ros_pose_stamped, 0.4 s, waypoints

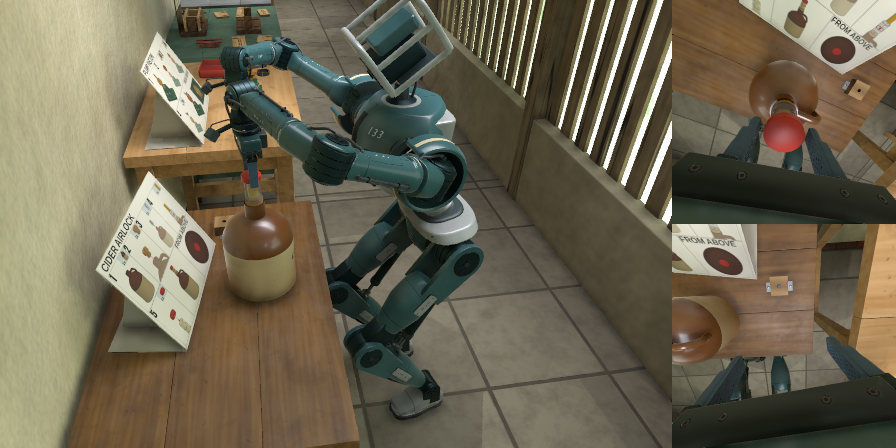R 402 -246 334, -1 0 -100, 0 -100 0, 110. L 433 23 341, 1 0 -100, 0 -100 0, 61. Base. Camera 595 1160 1006, -26 -77 -58, -95 32 -1
right_pose: {position: {x: 0.4020, y: -0.2460, z: 0.3343}, orientation: {x: 1.000, y: -0.002, z: -0.003, w: 0.001}}
right_gripper: {position: 0.1098}
left_pose: {position: {x: 0.4327, y: 0.0233, z: 0.3414}, orientation: {x: 1.000, y: -0.001, z: 0.003, w: 0.002}}
left_gripper: {position: 0.0609}
base: {forward: 0.0000, left: 0.0000, turn_left: 0.000}

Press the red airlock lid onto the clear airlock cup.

right_pose: {position: {x: 0.4022, y: -0.2460, z: 0.3336}, orientation: {x: 1.000, y: 0.000, z: 0.000, w: 0.000}}
left_pose: {position: {x: 0.4318, y: 0.0273, z: 0.3717}, orientation: {x: 1.000, y: 0.000, z: 0.000, w: 0.000}}
left_gripper: {position: 0.1009}
base: {forward: 0.0002, left: 0.0001, turn_left: 0.000}
